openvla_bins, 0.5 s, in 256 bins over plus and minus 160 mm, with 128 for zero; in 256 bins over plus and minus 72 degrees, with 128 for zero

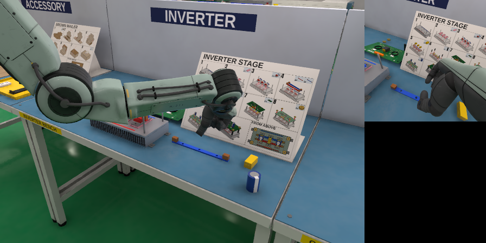R 74 28 877, -33 72 61, 54 -38 75, 12, tips 22 34 129, 23 79 131, 8 52 89, -13 48 79. Base. Camera 517, 0 -89 -46

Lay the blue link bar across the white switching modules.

136 159 140 128 128 128 27 128 128 128 128 128 128 128 128 128 128 128 128 128 128 128
